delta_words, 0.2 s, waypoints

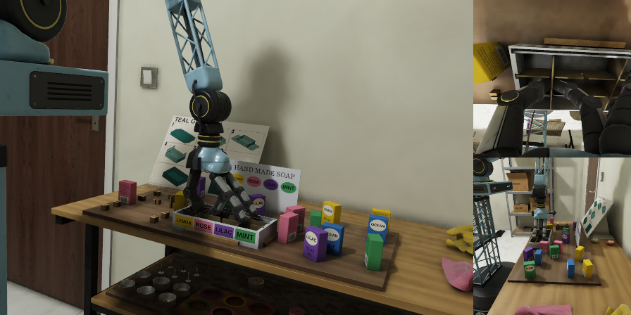R -58 316 1065, 2 100 -1, 90 -2 -44, 2, tips 0 -14 177, 30 125 157, 0 11 176, -30 122 159. Base. Camera 1155, 1 15 99, 100 -8 0

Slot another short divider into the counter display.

R up 12 ccw 1 open 11t500494499i500500500m500507500r500500500 B500500500
